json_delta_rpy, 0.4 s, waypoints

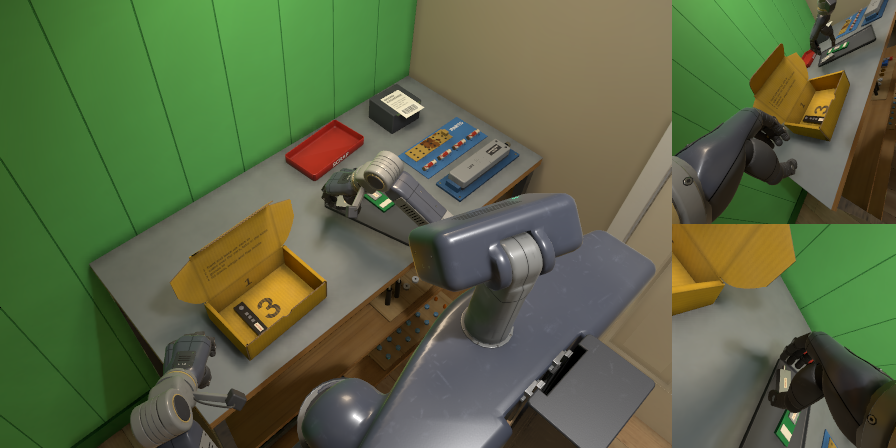R 569 -234 98, 7 -20 -98, 95 32 0, 51, tips 15 14 124, 21 80 125, 4 80 126, -13 80 122, -28 82 109. L 400 269 175, 20 -17 -97, -73 63 -26, 30, tips 15 -24 124, 21 -70 126, 4 -69 125, -13 -71 122, -28 -72 109. Base. Camera -107 391 1147, 48 -42 -77, -67 -74 -1

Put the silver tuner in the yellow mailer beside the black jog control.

{"right": {"position": {"x": 22.4, "y": -27.9, "z": -6.0}, "rotation": {"roll": -0.1, "pitch": -0.1, "yaw": -28.6}, "thumb": {"thumb_x": 0.2, "thumb_y": 0.3, "thumb_z": 0.0}, "index": {"index_x": 0.0, "index_y": -0.1, "index_z": 0.0}, "middle": {"middle_x": 0.0, "middle_y": -0.6, "middle_z": 0.0}, "ring": {"ring_x": 0.1, "ring_y": -0.5, "ring_z": 0.0}, "little": {"little_x": 0.1, "little_y": -0.5, "little_z": 0.0}}, "left": {"position": {"x": 0.0, "y": 0.1, "z": 0.0}, "grip": 0.31, "thumb": {"thumb_x": 0.0, "thumb_y": 0.2, "thumb_z": 0.0}, "index": {"index_x": -0.2, "index_y": -0.3, "index_z": -0.4}, "middle": {"middle_x": 0.0, "middle_y": -0.1, "middle_z": 0.0}, "ring": {"ring_x": 0.0, "ring_y": -0.1, "ring_z": 0.0}, "little": {"little_x": -0.2, "little_y": -0.1, "little_z": -0.1}}, "base": {"forward": 0.0, "left": -0.2, "turn_left": 0.0}}
